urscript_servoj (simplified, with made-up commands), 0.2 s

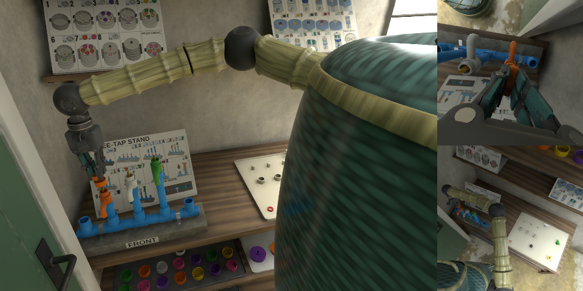R joints 104 -18 74 68 -70 -77 100, 643 435 299, 0 0 -100, 32 95 0, 14. Torso joints 775. Base. Camera -90 328 722, 81 -34 -48, -41 -91 -4
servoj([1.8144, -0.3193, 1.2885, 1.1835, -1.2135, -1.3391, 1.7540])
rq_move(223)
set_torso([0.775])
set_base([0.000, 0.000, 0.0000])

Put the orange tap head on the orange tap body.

servoj([1.8004, -0.3212, 1.2755, 1.1801, -1.2117, -1.3244, 1.7496])
rq_move(255)
set_base([0.000, 0.000, -0.0003])
